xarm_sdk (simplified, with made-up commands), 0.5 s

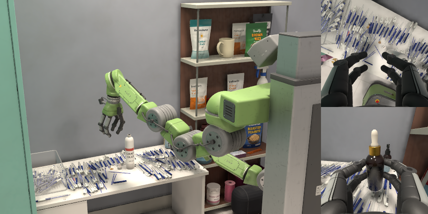R 715 88 111, 98 20 -9, 20 -98 0, 34, tips 19 -23 145, 18 26 146, -18 26 146, -18 -24 145. L 678 426 215, 16 7 -99, 41 -91 0, 33, tips 18 24 147, 18 -25 147, -18 -24 147, -18 24 146. Camera -1031 901 867, 88 -37 -29, -39 -92 -1
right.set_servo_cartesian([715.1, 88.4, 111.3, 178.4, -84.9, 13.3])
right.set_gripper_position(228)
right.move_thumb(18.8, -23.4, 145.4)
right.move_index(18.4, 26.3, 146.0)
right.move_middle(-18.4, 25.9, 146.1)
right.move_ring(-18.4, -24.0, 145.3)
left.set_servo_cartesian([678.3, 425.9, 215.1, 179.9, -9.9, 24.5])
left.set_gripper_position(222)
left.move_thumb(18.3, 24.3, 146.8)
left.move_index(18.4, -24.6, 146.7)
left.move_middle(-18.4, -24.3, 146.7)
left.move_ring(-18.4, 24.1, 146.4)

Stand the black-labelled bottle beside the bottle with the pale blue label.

right.set_servo_cartesian([776.8, 40.4, 93.0, 178.1, -84.8, 7.8])
right.set_gripper_position(128)
right.move_thumb(18.6, 10.0, 128.2)
right.move_index(18.4, -20.9, 118.3)
right.move_middle(-18.4, -22.1, 118.4)
right.move_ring(-18.4, 21.7, 119.5)
left.set_servo_cartesian([678.5, 426.0, 214.9, 179.9, -9.8, 24.5])
left.set_gripper_position(224)
left.move_index(18.4, -24.8, 146.8)
left.move_middle(-18.4, -24.2, 146.2)
left.move_ring(-18.4, 24.2, 146.4)
